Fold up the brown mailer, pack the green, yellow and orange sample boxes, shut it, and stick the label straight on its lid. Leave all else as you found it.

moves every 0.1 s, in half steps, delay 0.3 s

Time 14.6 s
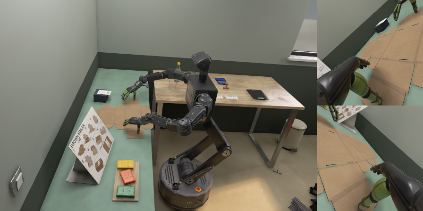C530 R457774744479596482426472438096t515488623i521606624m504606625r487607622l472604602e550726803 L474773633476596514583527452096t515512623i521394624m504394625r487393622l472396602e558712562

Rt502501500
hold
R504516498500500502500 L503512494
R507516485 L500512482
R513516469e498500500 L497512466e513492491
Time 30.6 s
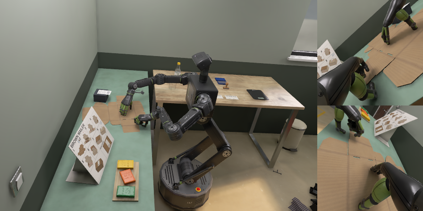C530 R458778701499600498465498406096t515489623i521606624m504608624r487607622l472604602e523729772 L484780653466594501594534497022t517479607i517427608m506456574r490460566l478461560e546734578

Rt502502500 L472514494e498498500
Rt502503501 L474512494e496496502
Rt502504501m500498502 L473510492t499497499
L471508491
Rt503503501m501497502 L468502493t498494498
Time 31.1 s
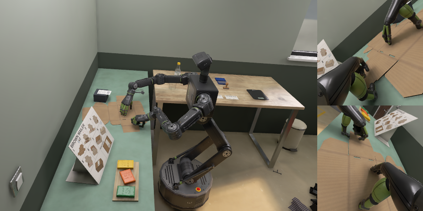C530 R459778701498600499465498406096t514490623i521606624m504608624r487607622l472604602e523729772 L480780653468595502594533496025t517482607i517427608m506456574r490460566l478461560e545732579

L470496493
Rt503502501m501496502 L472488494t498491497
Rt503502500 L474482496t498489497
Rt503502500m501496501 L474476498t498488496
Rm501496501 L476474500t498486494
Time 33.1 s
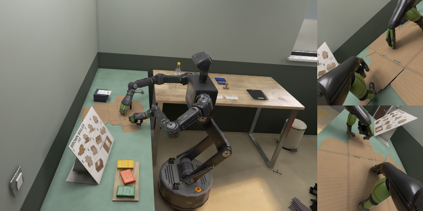C530 R458778701499600499465498406096t515490623i521606624m504609625r487607622l472604602e523729772 L475776653466594501594534497022t517479606i517427608m506456574r490460566l478461560e543731580

hold
Rt501502501
hold
Rt501504501m500496501
Rt501504501
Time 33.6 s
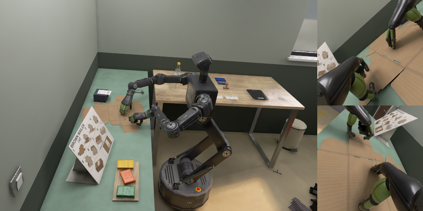C530 R458778701499600498465498406096t515488622i521606624m504609625r487607622l472604602e523729772 L475776653466594501594534497022t517479606i517427608m506456574r490460566l478461560e543731580

Rt501504501
hold
hold
Rt501502500
Rt500501500
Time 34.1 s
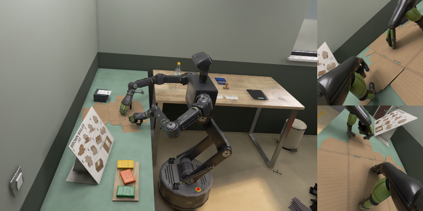C530 R458778701499600499465498406096t515490623i521606624m504608624r487607622l472604602e523729772 L475776653466594501594534497022t517479606i517427608m506456574r490460566l478461560e543731580

Rt501500500
Rt500500499m500498501
Rt500501500
Rt500504501
hold
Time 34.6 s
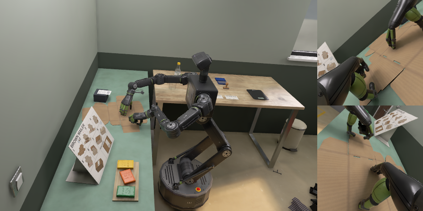C530 R458778701499600499465498406096t515488622i521606624m504608624r487607622l472604602e523729772 L475776653466594501594534497022t517479606i517427608m506456574r490460566l478461560e543731580

hold
Rt501504501
hold
hold
hold
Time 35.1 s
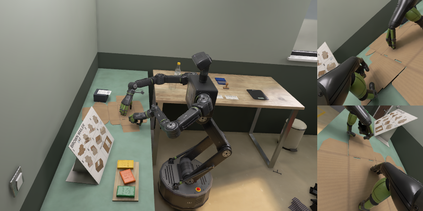C530 R458779701499600499465498406096t515488622i521606624m504609624r487607622l472604602e523729772 L475776653466594501594534497022t517479606i517427608m506456574r490460566l478461560e543731580

Rt501502501
hold
Rt501501501
Rt501503501
Rt500502501
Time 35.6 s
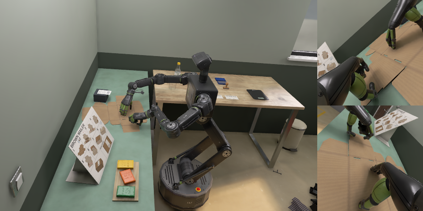C530 R458778701499600499465498406096t515490623i521606624m504608624r487607622l472604602e522729772 L475776653466594501594534497022t517479606i517427608m506456574r490460566l478461560e543731580

Rt500502500
Rt500503500
hold
hold
Rt501503501
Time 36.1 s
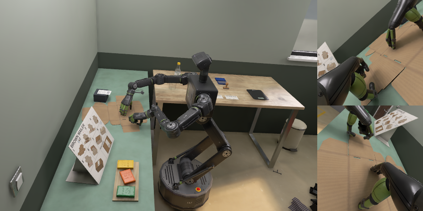C530 R458779701499600499465498406096t515489623i521606624m504609624r487607622l472604602e522729772 L475776653466594501594534497022t517479606i517427608m506456574r490460566l478461560e543731580

hold
hold
hold
hold
Rt500504501
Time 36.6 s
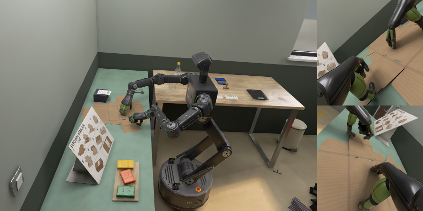C530 R458778701499600499465499406096t515490623i521606624m504609624r487607622l472604602e522729772 L475776653466594501594534497022t517479606i517427608m506456574r490460566l478461560e543731580

hold
Rt500503501m500496502
hold
hold
Rt500502500
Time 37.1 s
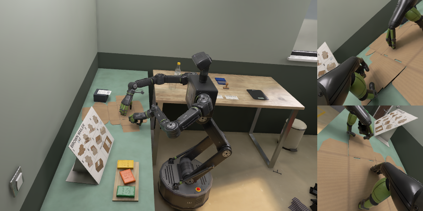C530 R458778701499600499465498406096t515490623i521606624m504608624r487607622l472604602e522729772 L475776653466594501594534497022t517479606i517427608m506456574r490460566l478461560e543731580

hold
hold
Rm500497501
hold
Rt501503501
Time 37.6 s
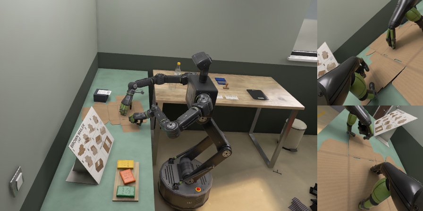C530 R458778701499600499465498406096t515490623i521606624m504608625r487607622l472604602e523729772 L475776653466594501594534497022t517479606i517427608m506456574r490460566l478461560e543731580

Rt501502501
Rt501501501
Rm500497501
Rt501503501
Rt501503500
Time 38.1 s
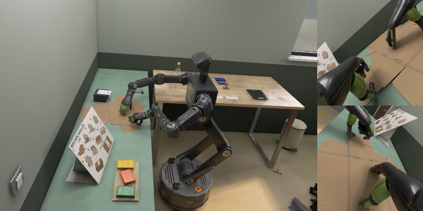C530 R458778701499600499465498406096t515490623i521606624m504608625r487607622l472604602e523729772 L475776653466594501594534497022t517479606i517427608m506456574r490460566l478461560e543731580

Rt501503500 L508500495500494496500
L522506482501484488500
L530508475502478482500
Rt500500501 L531508471502476482500
L526512476499482486500e500496498
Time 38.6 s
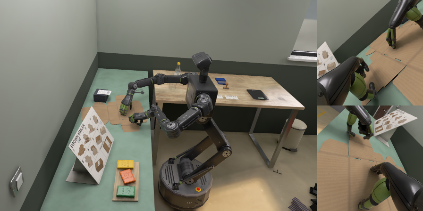C530 R458778701499600499465498406096t516490623i521606624m504608625r487607622l472604602e522729772 L477776652468595501595532500022t517479606i517427608m506456574r490460566l478461560e543731579

Rt500501500 L515520485499490492500
Rt501503500 L505522492
Rt501504501 L500520496500500500500
Rt501505502 L494512497
L488506497
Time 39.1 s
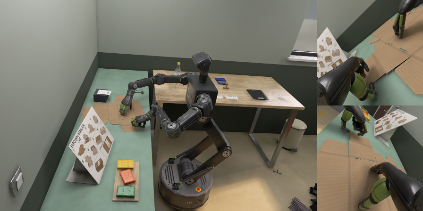C530 R458778701499600498465498406096t515488623i521606624m504608624r487607622l472604602e523729772 L483780646479598497597521515022t517479606i517427608m506456574r490460566l478461560e544731579

Rt501504501 L482506494
L480506494
Rt501502500 L482506494
Rt501502500 L484506495
Rm501496502 Lt500497500
